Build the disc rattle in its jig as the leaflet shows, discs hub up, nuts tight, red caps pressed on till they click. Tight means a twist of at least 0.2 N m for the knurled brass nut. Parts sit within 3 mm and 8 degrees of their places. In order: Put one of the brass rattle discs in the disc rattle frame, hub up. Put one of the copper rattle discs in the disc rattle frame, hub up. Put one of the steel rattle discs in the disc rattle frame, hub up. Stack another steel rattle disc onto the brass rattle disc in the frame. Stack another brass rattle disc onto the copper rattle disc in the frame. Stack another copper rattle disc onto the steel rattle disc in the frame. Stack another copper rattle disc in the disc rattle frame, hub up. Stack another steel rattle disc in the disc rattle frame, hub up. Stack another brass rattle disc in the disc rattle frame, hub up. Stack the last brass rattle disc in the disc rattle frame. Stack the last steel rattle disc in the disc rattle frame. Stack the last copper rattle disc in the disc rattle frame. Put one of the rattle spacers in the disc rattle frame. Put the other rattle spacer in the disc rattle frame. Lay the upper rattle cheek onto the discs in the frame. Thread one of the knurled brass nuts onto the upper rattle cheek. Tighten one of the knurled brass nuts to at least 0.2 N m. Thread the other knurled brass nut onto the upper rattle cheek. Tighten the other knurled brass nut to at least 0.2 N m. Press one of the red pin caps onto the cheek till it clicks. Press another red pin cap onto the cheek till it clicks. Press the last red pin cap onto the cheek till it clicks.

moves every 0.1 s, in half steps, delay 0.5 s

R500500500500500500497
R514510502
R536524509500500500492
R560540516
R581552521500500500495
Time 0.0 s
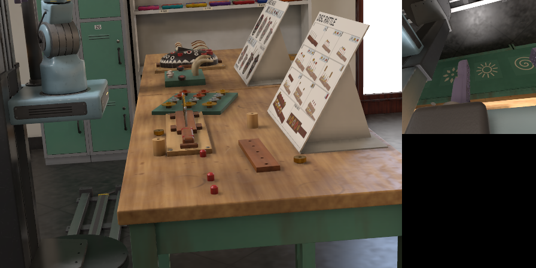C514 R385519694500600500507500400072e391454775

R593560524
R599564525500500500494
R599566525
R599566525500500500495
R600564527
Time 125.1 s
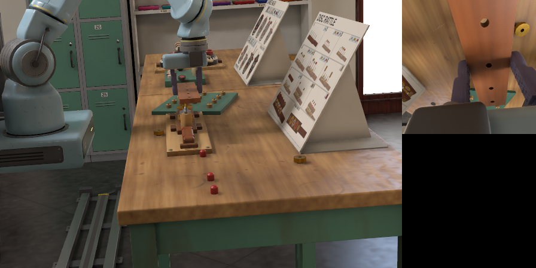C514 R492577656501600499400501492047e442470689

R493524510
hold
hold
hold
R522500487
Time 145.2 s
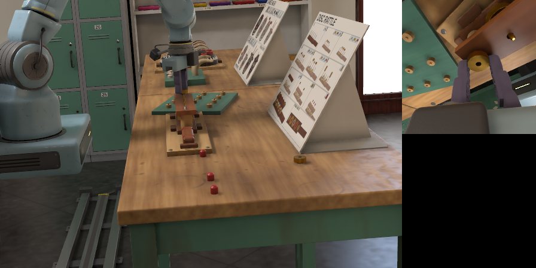C514 R484584695500600500451500413025e435468686

R502502489500612500500
R499502488500612500500
R495502489500610500500
R493502490500612500500
R491502491500614500500
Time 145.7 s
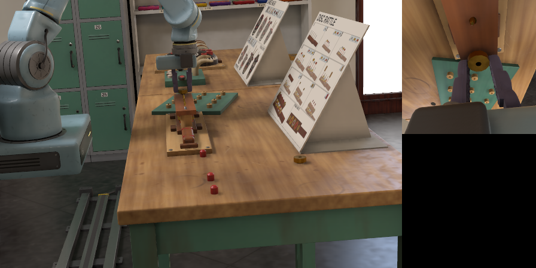C514 R487584692500600500401500511025e431473699

R489500495500612500500
R489500495500608500500
R490500500500594500500
R493500500500572500500
R497500502500542500500
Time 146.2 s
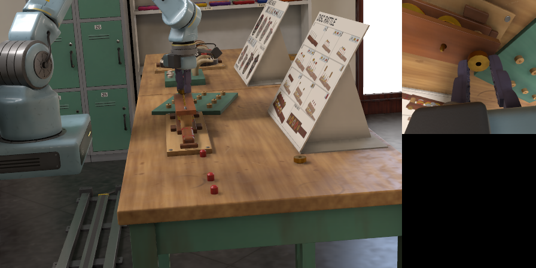C514 R486584689500600500461500592025e427481712

hold
hold
hold
R500500500500500500500
hold
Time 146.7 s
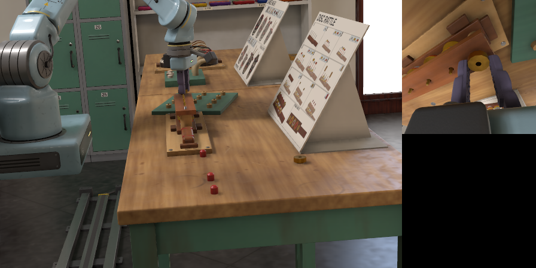C514 R483584688500600500535500594024e424490723

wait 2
R500500500500498500510
R500500500500500500508
R500500500500500500500
hold
R501500502500492500500
R502500499500478500500
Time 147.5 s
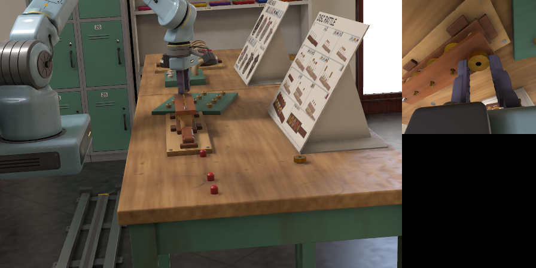C514 R483584688500600500536500593025e424490723

R505502497500458500500
R509502499500434500500
R511500502500412500500
R513498505500394500500
R512498506500388500500
